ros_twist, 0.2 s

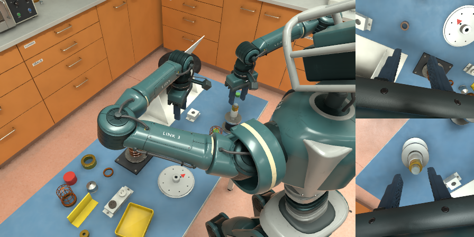R 367 -22 169, 1 0 -100, 0 100 0, 44. L 382 222 201, 1 0 -100, -64 77 -1, 46. Base. Camera -211 545 868, 61 -32 -72, -47 -88 0

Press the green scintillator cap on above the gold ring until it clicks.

right_twist: {linear: {x: 0.096, y: -0.091, z: 0.037}, angular: {x: 0.00, y: 0.00, z: 0.00}}
right_gripper: {position: 0.048}
left_twist: {linear: {x: 0.000, y: 0.000, z: 0.000}, angular: {x: 0.00, y: 0.00, z: 0.00}}
left_gripper: {position: 0.046}
cmd_vel: {linear: {x: 0.000, y: 0.000}, angular: {z: 0.00}}
